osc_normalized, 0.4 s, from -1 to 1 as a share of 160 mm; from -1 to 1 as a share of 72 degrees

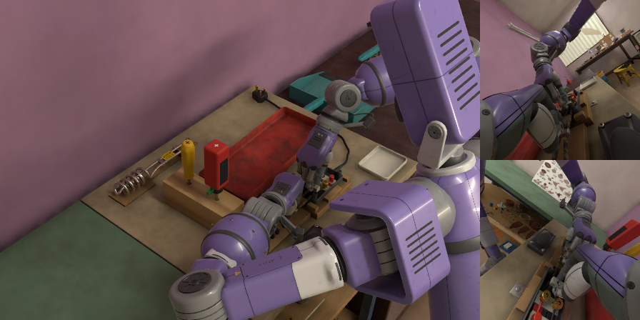R 415 -21 904, 0 0 -100, -18 98 0, 1, tips 15 36 124, 16 60 125, 6 45 63, -10 43 56. L 402 51 898, 23 -47 -85, -37 77 -52, 0, tips 21 -44 80, 17 -49 125, 6 -44 75, -10 -40 66. Base. Camera -335 856 1926, 58 -50 -64, -64 -77 2

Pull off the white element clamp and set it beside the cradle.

[0.002, -0.001, 0.045, 0.000, 0.000, 0.000, 1.00, 0.014, 0.077, -0.052, 0.017, -0.071, -0.054, 0.000, 0.000, 0.000, 0.000, 0.000, 0.000, 0.000, 0.000, 0.000, 0.000, 0.000, 0.000, 1.00, 0.000, 0.000, 0.000, 0.000, 0.000, 0.000, 0.000, 0.000, 0.000, 0.000, 0.000, 0.000, 0.000, 0.000, 0.000]
